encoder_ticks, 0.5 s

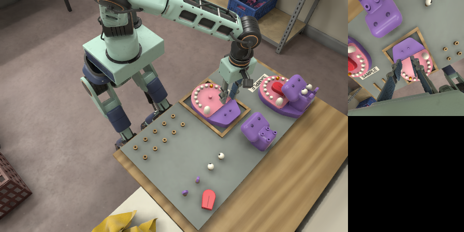R joints 35 39 68 103 -40 66 63, 486 112 118, 0 0 -100, -28 -96 0, 30. Torso joints 310. Base. Camera 741 -417 865, -38 38 -85, 70 71 0
2450,2491,2823,3225,1595,2796,2760,30,310,0,0,2048

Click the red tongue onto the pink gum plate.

2531,2576,2834,3091,1538,2885,2442,74,310,0,0,2048
